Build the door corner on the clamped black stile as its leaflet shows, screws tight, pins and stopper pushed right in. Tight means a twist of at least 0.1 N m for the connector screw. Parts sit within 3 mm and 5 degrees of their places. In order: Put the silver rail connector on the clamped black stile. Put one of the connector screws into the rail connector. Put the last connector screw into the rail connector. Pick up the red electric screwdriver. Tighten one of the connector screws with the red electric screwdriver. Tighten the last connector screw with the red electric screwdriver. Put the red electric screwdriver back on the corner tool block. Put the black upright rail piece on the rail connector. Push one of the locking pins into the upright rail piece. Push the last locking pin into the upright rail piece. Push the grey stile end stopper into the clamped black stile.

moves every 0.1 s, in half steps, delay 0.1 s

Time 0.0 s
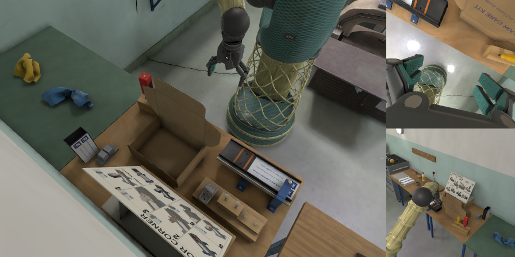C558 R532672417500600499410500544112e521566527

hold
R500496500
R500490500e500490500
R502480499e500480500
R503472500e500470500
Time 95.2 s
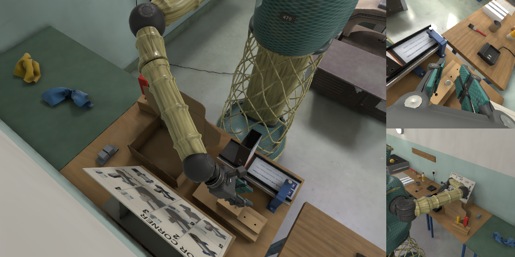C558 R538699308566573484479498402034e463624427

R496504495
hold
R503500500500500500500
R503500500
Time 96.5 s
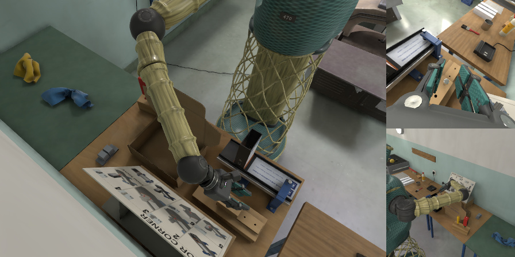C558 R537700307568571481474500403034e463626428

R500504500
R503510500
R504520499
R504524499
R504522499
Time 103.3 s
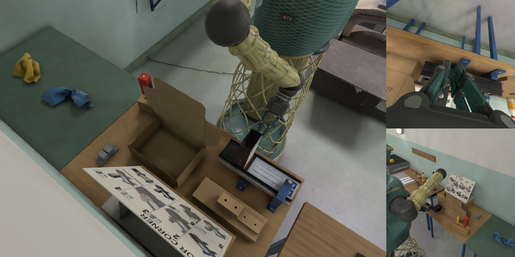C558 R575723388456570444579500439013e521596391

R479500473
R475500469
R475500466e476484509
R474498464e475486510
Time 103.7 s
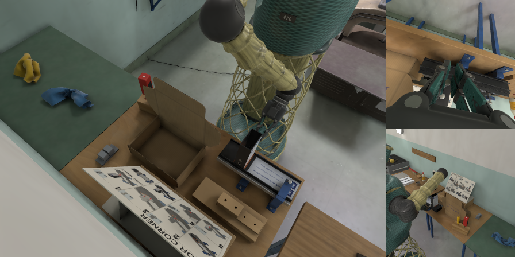C558 R570723382456570444579500439013e517594393

R471500464499502498500e478488510
R474500467e479488509
R479498473e483494508
R484498480
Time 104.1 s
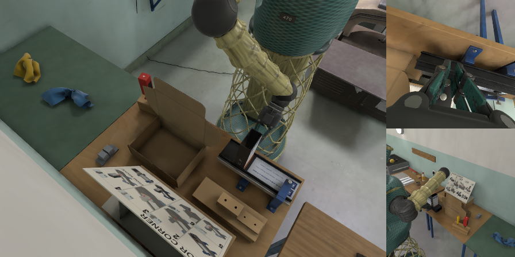C558 R565723374457571444579500439013e512591395

R490500487
R494500492
R496500495
hold
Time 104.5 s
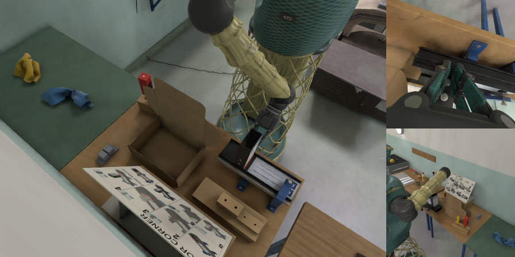C558 R562723371457571444579500439013e511590395

hold
R500500500500500500500
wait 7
R500500500500500500515
hold
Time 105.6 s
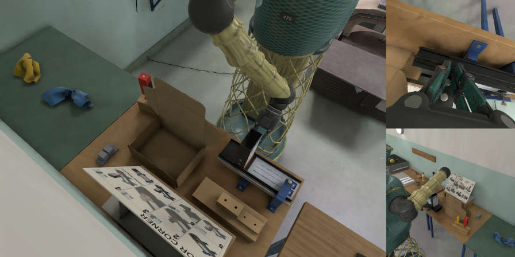C558 R562723371457571444579500439013e511590395

hold
hold
R501498502
R504492505
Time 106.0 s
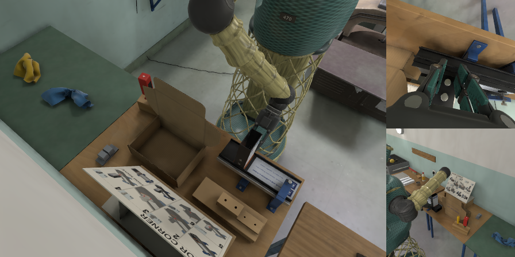C558 R562723371457571444579500439028e511590395

R506480508500502500500
R511462517500504497500
R513442526504506492540e478458517
R509424531507510487540e454444532
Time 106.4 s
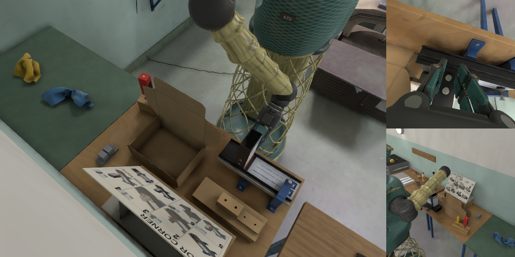C558 R564719373457571445578499438028e511586396

R505410532511514481540e439432546
R501402530513516477530e427424559
R494398525511520476500e417424569
R479404519510522474500e411434581
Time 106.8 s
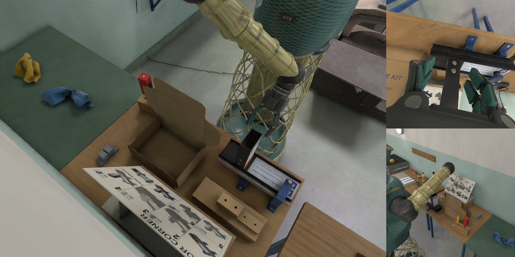C558 R565697381463582455570493429084e494568409

R463414512510522474500e403444593
R441424503507522477500e395460602
R425434496504524476500
R416440491503526478500
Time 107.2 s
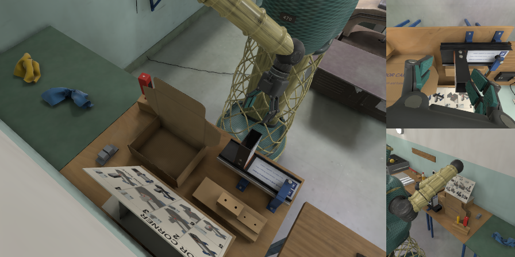C558 R557680383471589465558486419084e478560425

R410442490501526479500e408486619
R409444488501526479500e412496621
R408444487501526479500e423502618
R408444487501526479500e435504614
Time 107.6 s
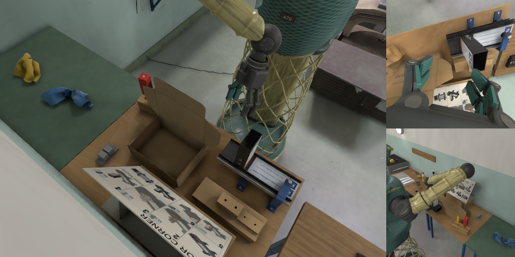C558 R538668381481594470538479410084e457556451

R410444487501526479500e445508608
R409444486501524479500e453512601
R408448487502524480500e460516591
R406458485502522483500e466520579
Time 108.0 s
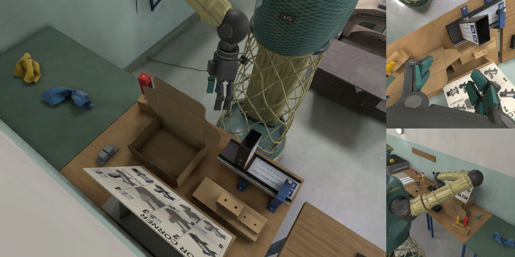C558 R517655378491596474516475404084e445558475

R404468482500520484500e472524568
R401482479500516487500e477528554
R401498479501512489500e480532542
R404518482503510490500e479536535
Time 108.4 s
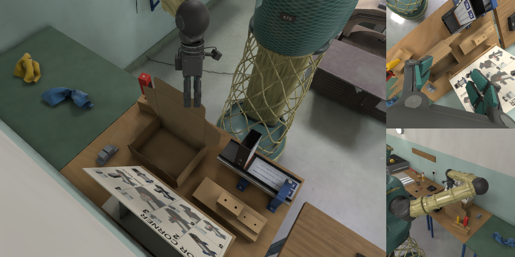C558 R495648375500597475498475403084e438564490

R406536488501510492500
R413550493500512490500
R418562496501512489500
R422570501503512488500e484552518
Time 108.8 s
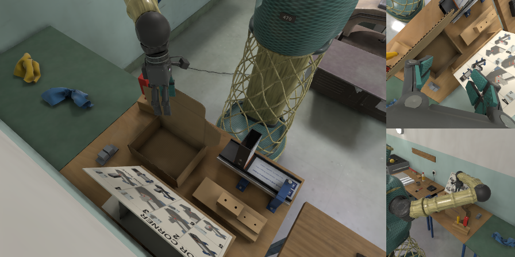C558 R474655372506597476488477403084e434572497

R422574501502514486500e484554518
R423574503500514487500e487550513
R423574503501514489500e489548509
R423574503503514488500
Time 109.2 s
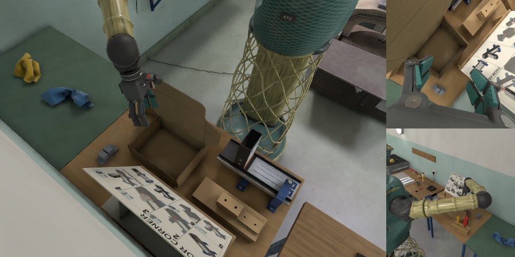C558 R457671372514596477477481405084e431583500

R424574501502512486500
R422574501500512487500
R422574501501514489500
R423572503501514489500e497552493
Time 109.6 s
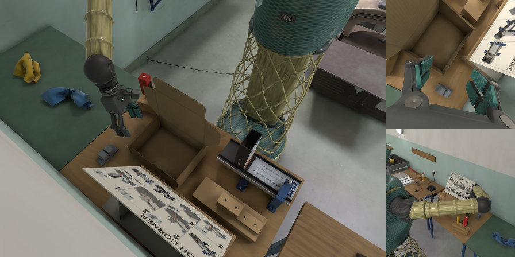C558 R439688373522595477466486407084e429593499

R424574501500514487500
R423574503502514486500
R423572500503514488500
R423574500501514489500
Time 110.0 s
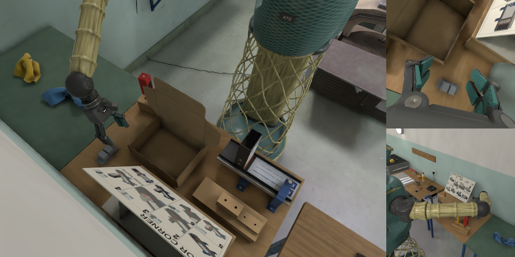C558 R422704373530592476455491411084e429605496

R426572500501512489500
R433564502501512489500e510564464
R444554501501510492500
R462538500499508496500
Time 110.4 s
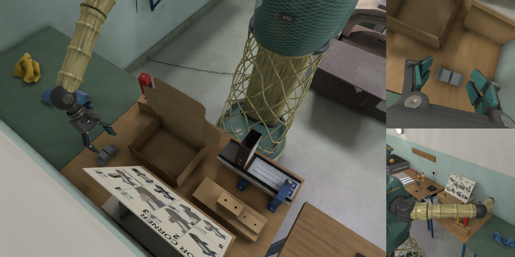C558 R405720374537589475447498415084e431618487

R478520497499506498500
R492506499500502500500
R500500500
hold
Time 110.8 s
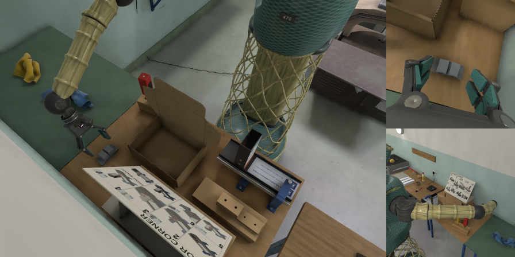C558 R399726374539588473443500418084e432624483

hold
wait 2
R503498500
R504498499
hold
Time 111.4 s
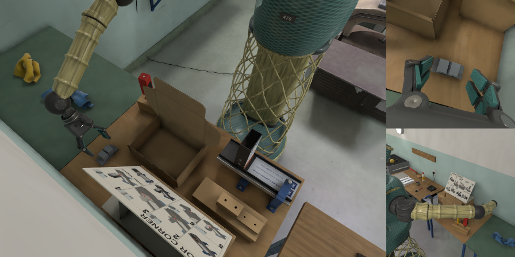C558 R399726374539588473443500418084e432624483

hold
hold
R501506502
R502516503
R504530502
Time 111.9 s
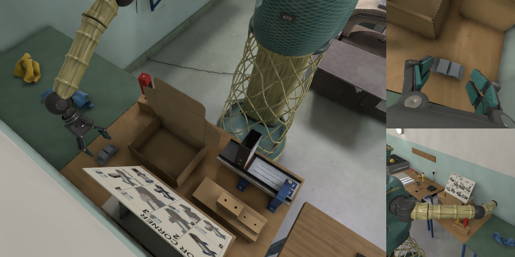C558 R399727374539588473443500418084e432624483

R504538499
R507538497
R512534496
R509524495
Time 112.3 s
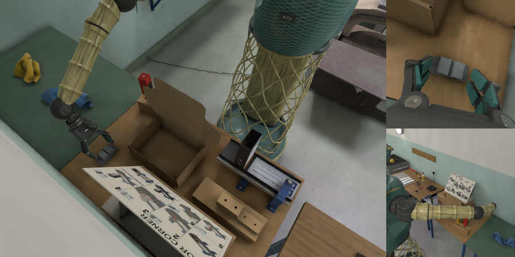C558 R400735374539588473444500417084e434628481

R505512496
R504506499
R503502500
hold
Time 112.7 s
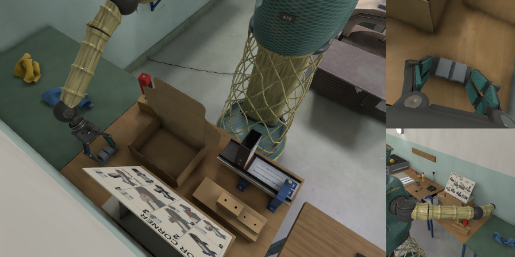C558 R401738373539588473443500418084e434630479

R502498499500502500460
R503498500500500500460
R501498502500500500460
R500498500500500500460
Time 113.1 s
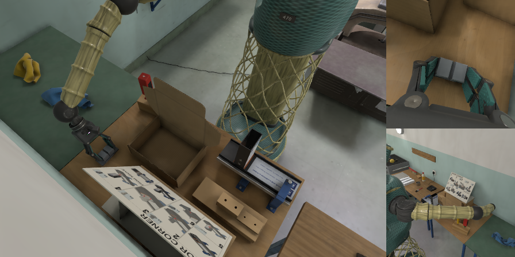C558 R401738374539588473443500418061e434630480

R502498499500500500490
R502498499500500500490
R503498500500500500490
hold
hold
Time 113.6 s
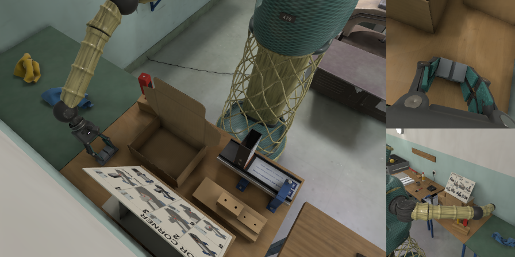C558 R401738373539588473443500418060e434630479

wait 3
R500490500
R503480500
R509466505505504496500e494484518
R518452513508510491500
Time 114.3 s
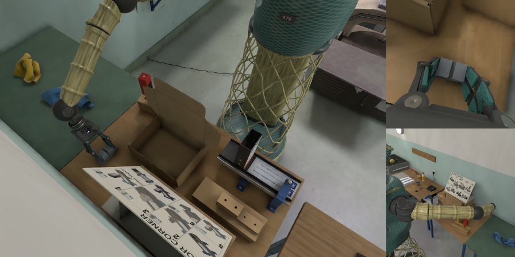C558 R401735374539588473443500418060e434629480

R532438523512518483500
R546430535516524475500
R558426543521530465500
R564426548524534460500
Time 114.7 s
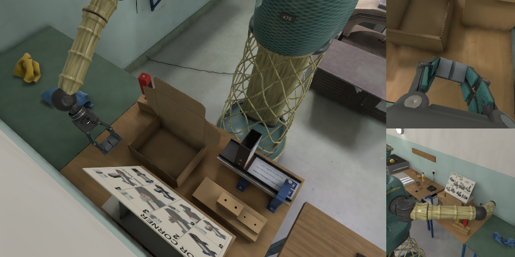C558 R409722380547584475432517429060e431621489

R559436545526538459500
R549448535526540459500
R534466524527540460500e497500535
R522480515526540462500e497510522
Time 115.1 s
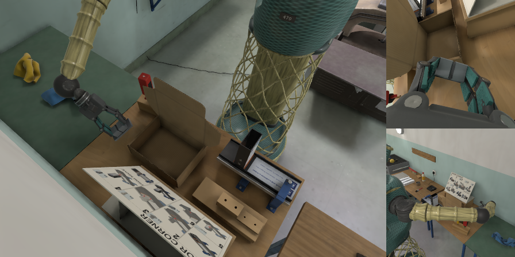C558 R421709389565571473425553461060e428615503

R512490508527540463500e500514516
R505496503527542463500
R504498502527542466500
R504498502525542467500
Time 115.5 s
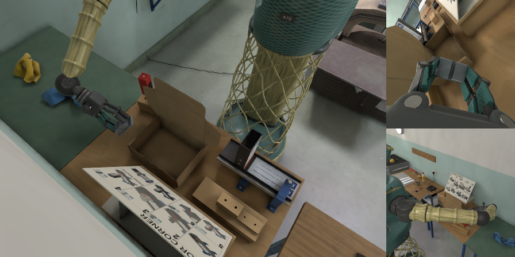C558 R423707390572560465434575493060e428617506

R505498503525542467500
R502498503528542468500
R502498503528544470500
R503500500526544472500
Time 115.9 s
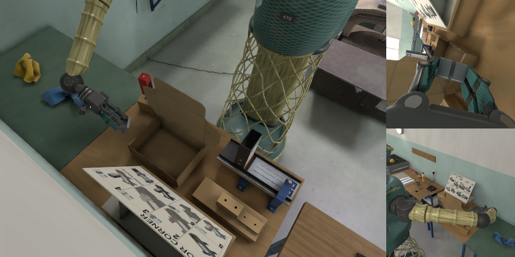C558 R423707390572550453458586528060e428618510

R501500502527546473500
R501500502528546475500
R500500503528546475500
R501500502528546475500e501488540
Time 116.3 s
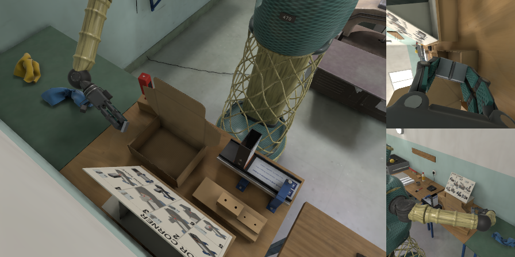C558 R423708391563548439491583555060e427616517

R501502502528546475500
R501500502528546475500
R500502503528546475500
R500502503528546475500
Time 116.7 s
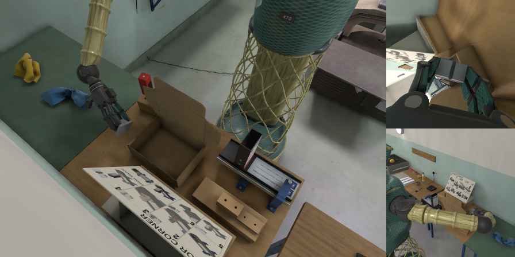C558 R423708391550551430528567568060e428612525

R498508504524544473500
R495516504519544469500
R492530506511542466500
R486538508503542462500
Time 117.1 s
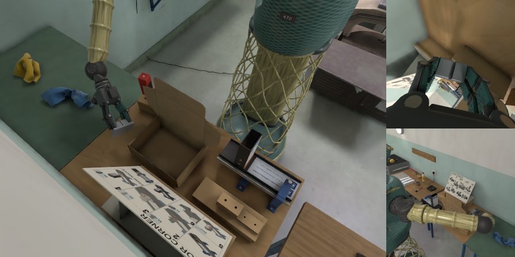C558 R422711392537553424564545562060e428608528

R483546511498542458500e504546517
R482550509495542458500e503542507
R483554508493542462500e503542500
R485558507494540464500e504550502
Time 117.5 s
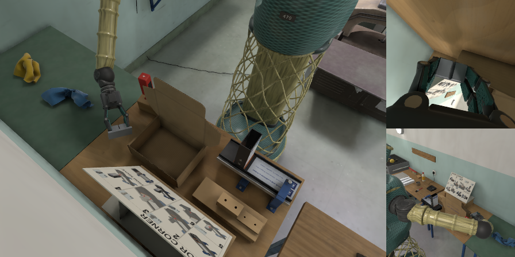C558 R418722394526542413591520537060e428617530

R488556507495532471500
R489552506495524478500
R493542503496516488500
R498532501498508494500
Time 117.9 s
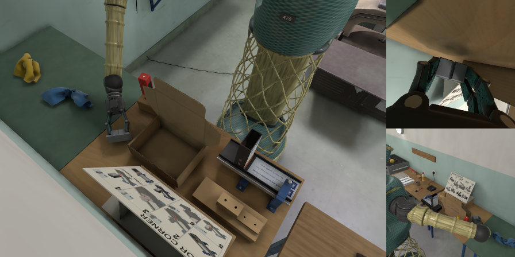C558 R415734395515535407599501516060e429627530

R500516500
hold
hold
hold
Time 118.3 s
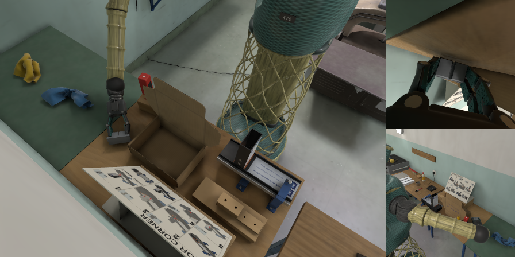C558 R415737396513534407599500514060e430630529

R502500499
R503502500
R503504500
R503506500498500501500
R502508499
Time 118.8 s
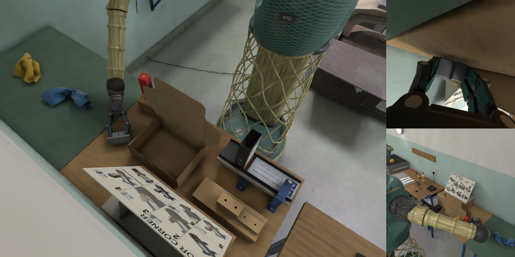C558 R415738396513534407599500514060e430631529

R502508499
R502498499
R501498502
hold
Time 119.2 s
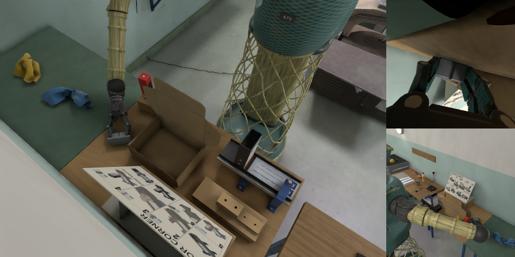C558 R415739395513533407599501514060e430632528

hold
hold
hold
R502498499500500500519
hold
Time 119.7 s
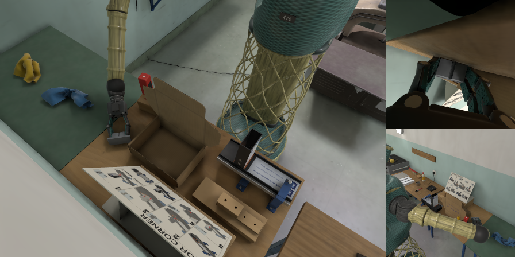C558 R415739396513533407599501514061e430631528

hold
hold
hold
R501496504
R500492513
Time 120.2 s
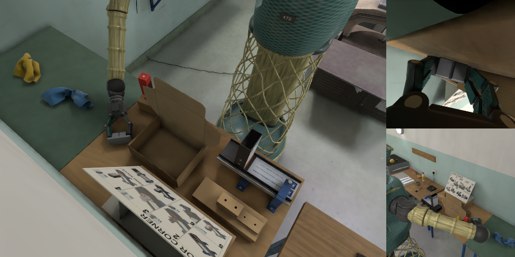C558 R415739396513533407599500514080e430631528

R501480520501498502500
R504466525504494505500
R510450525507486509500e499456537
R517438522511476514460e500448538
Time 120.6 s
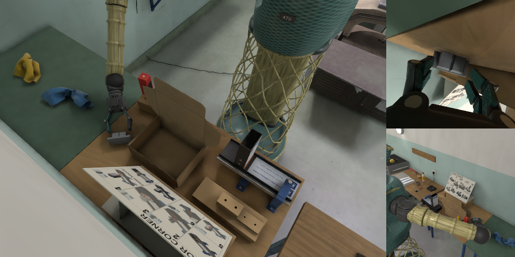C558 R416732401516537408598504519080e430625535

R518440516515468519460e499448524
R515452506517466522460e496454501
R512464498517464522474e495454484
R506474495519458523500e492450461
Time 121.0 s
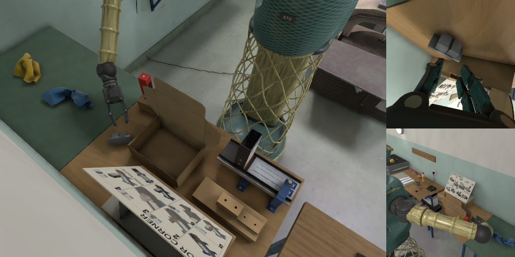C558 R419722403528548417591514539034e430617538

R501480492518454526500
R497486490520452528500
R490488487518452526500e494440410
R482496481516450526500e498454402
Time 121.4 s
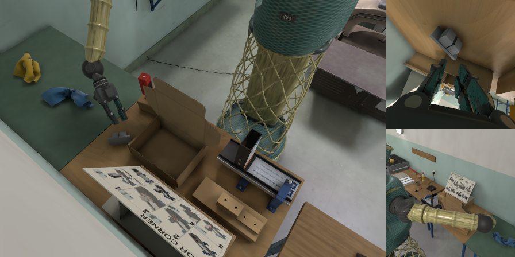C558 R418718402542565437569522569028e428606528

R473502476516450526500
R464512467514450524500
R454522462512448524500
R450530460513448526500
